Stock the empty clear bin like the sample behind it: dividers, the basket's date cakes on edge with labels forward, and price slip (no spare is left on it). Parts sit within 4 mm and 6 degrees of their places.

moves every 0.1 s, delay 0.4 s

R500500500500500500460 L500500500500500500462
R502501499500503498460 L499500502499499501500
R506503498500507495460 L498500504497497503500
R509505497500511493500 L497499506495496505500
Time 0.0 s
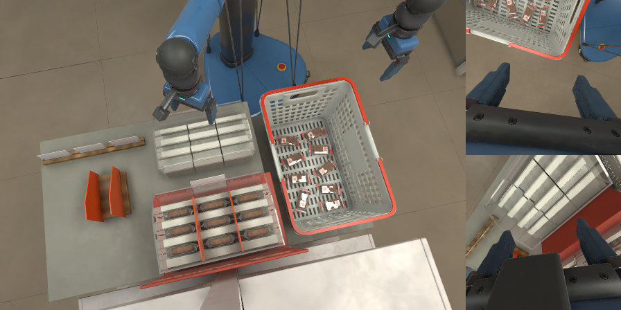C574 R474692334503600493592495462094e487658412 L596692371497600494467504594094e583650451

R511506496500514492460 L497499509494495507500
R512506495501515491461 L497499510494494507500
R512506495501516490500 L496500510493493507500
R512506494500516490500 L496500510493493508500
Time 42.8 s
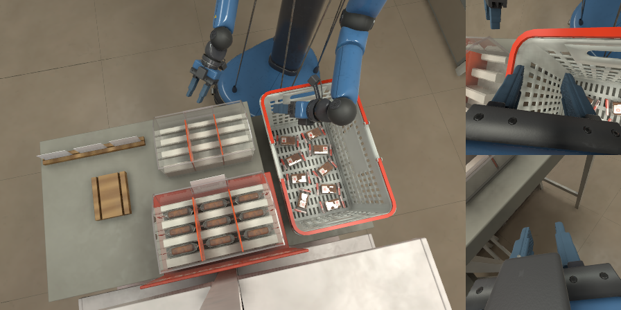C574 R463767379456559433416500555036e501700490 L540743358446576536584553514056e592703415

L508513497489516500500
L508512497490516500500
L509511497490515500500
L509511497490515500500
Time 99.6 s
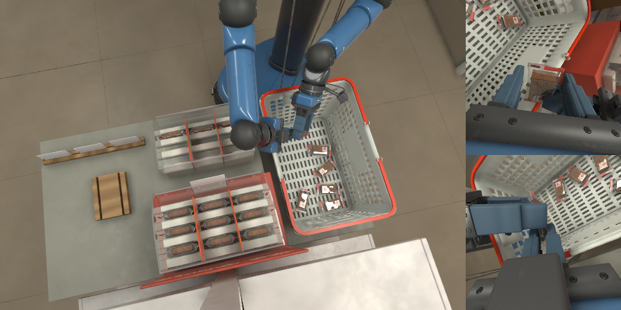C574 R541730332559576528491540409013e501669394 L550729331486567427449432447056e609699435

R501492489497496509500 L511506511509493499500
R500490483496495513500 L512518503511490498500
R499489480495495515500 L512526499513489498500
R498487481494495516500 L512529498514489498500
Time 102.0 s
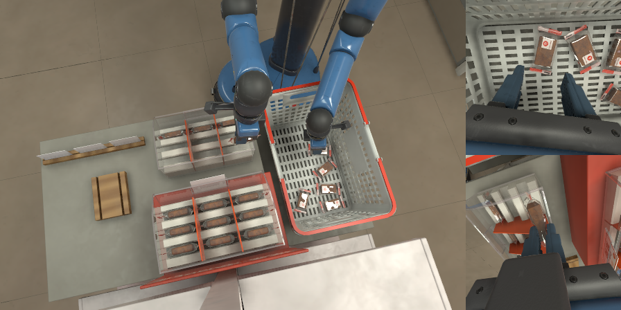C574 R501710326494598483515484402013e499685411 L575778340521598500499500400056e591703413

R498504504 L500500500
hold
hold
hold
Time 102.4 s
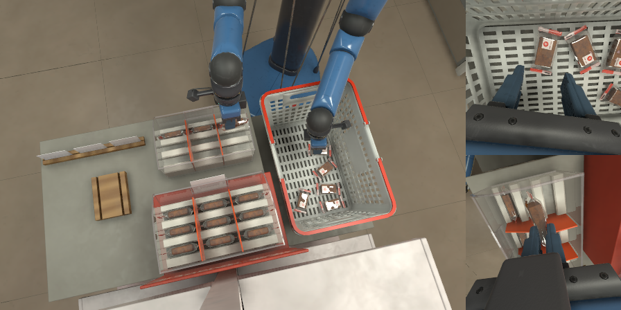C574 R496718336503598482520481404012e496691420 L575778340521598499499500400056e591703413

hold
hold
hold
hold
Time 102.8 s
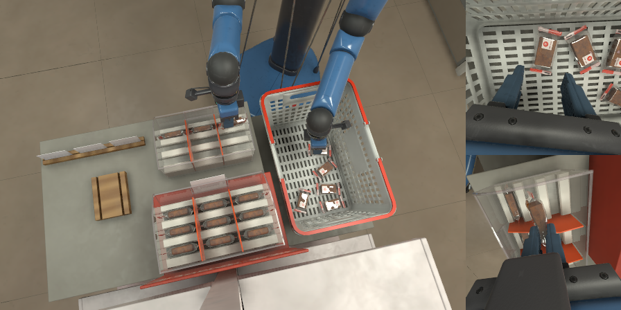C574 R495719337503598482521482404012e495692421 L575778340521598499499500400056e591703413

hold
R500502500 L500502500
R500514500 L502512500500501500500
R500527500500500499500 L504522500500503500500
R500534500 L505528500500503500500
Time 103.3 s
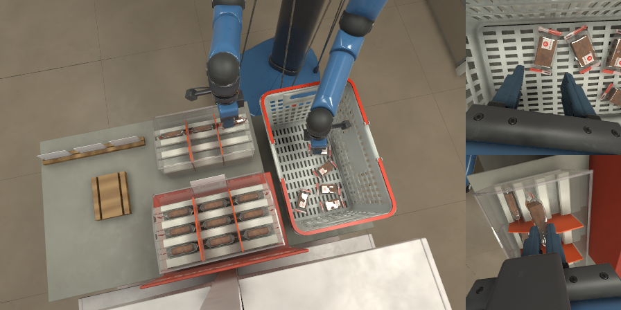C574 R495719337503598482521482404013e495692421 L575778340521598499499500400056e591703413

R499536500 L505528499500503500500
R499532500 L504524499
R500524500 L504519500
R500518501 L503515500
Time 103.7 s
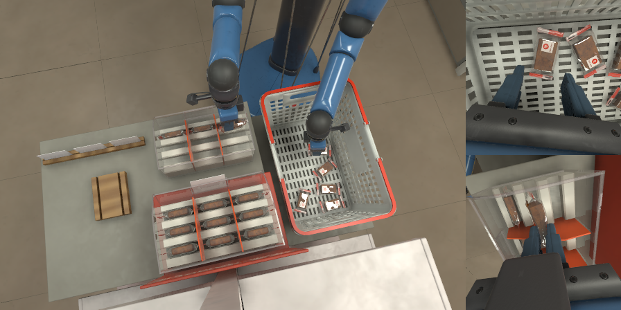C574 R495727337504598482521482404012e495693423 L577785340521598499496500400056e591703412

R500514502 L502511500
R500511501 L501506501
R500508500
L500499500
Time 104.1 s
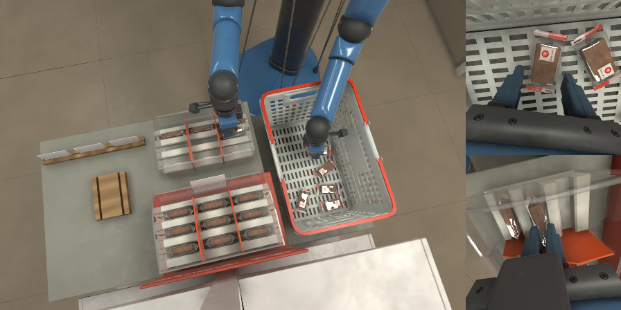C574 R495740337504598482521482404013e495694426 L578795340521598499494500400056e590703409

hold
hold
R500500500500500500511 L500500500500501500479
hold
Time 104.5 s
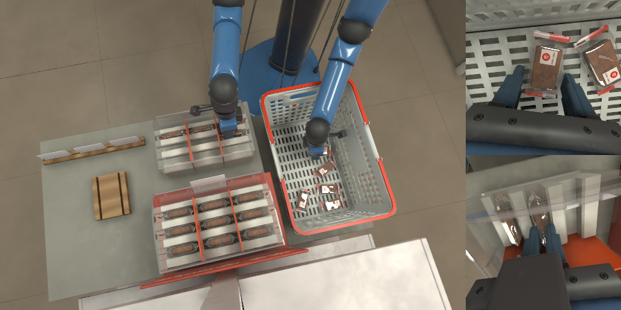C574 R495745337504598482520482404013e495695427 L579797340521598499494500400056e589703408

L500500501500500500500
R500499500
hold
hold
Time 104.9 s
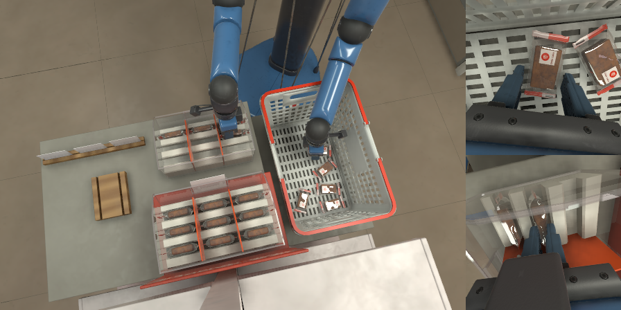C574 R495745337504598482520482404017e495695427 L579797340521598499493500400056e589703408

hold
hold
hold
hold
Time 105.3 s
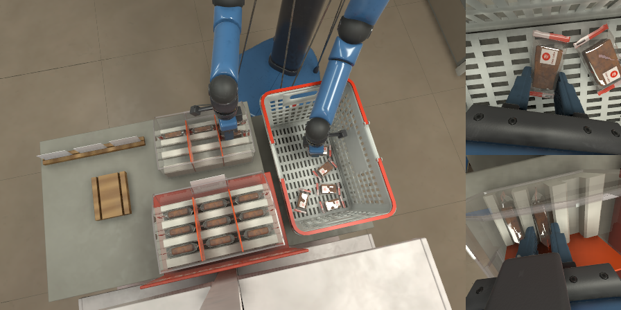C574 R495744337504598482520482404024e495695427 L579797340521598499494500400035e589703408

hold
R500493501 L500486500
R500485503 L499473499500499500500
R500476505500501499500 L495466498499496503500
